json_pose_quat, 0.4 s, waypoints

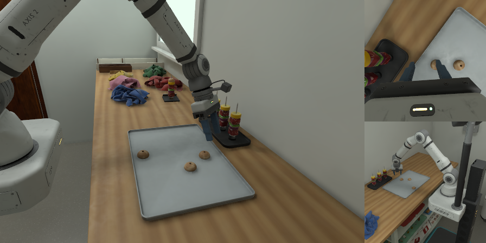R 653 -14 79, 23 -30 -93, -77 -64 1, 55. Base. Camera 334 -575 412, 31 85 -42, 94 -33 4
{"arm": {"position": [0.653, -0.014, 0.079], "rotation": [0.087, 0.889, -0.417, 0.170], "gripper": 0.055}, "base": [0.000, 0.000, 0.000]}

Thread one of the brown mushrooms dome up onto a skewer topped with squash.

{"arm": {"position": [0.619, -0.033, 0.046], "rotation": [0.097, 0.858, -0.476, 0.165]}}
